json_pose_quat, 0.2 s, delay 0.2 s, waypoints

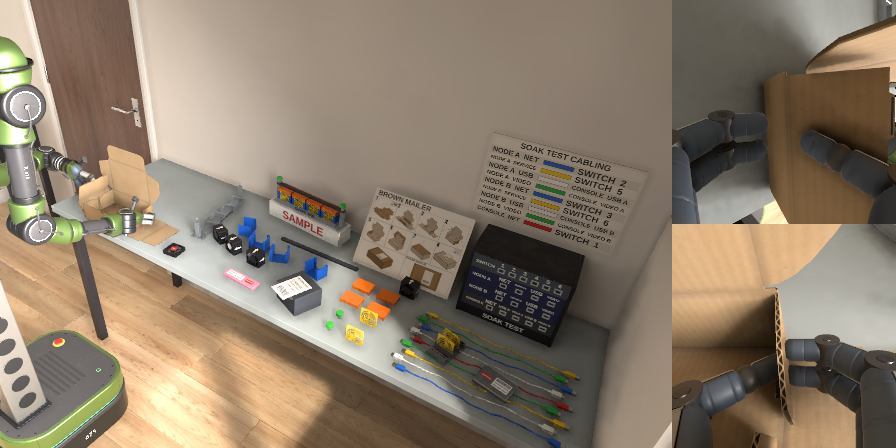R 523 -115 28, 87 18 -47, 18 -98 -3, 0, tips 0 -6 128, 12 8 130, -12 8 130. L 485 151 81, 35 -61 -71, -9 -78 62, 24, tips 0 21 129, 12 -20 130, -12 -20 130. Base. Camera -584 -1607 1143, 74 41 -54, 52 -85 7
{"right": {"position": [0.523, -0.115, 0.028], "rotation": [0.059, -0.853, -0.073, -0.513], "gripper": 0.000, "thumb": [0.000, -0.006, 0.128], "index": [0.012, 0.008, 0.130], "middle": [-0.012, 0.008, 0.130]}, "left": {"position": [0.485, 0.151, 0.081], "rotation": [0.332, 0.925, 0.018, 0.182], "gripper": 0.024, "thumb": [0.000, 0.021, 0.129], "index": [0.012, -0.020, 0.130], "middle": [-0.012, -0.020, 0.130]}, "base": [0.000, 0.000, 0.000]}

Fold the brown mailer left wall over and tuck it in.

{"right": {"position": [0.520, -0.114, 0.023], "rotation": [0.059, -0.841, -0.074, -0.532], "thumb": [0.000, 0.007, 0.117], "index": [0.012, -0.004, 0.123], "middle": [-0.012, -0.003, 0.124]}, "left": {"position": [0.483, 0.104, 0.059], "rotation": [0.277, 0.937, -0.003, 0.213], "thumb": [0.000, 0.021, 0.130]}}
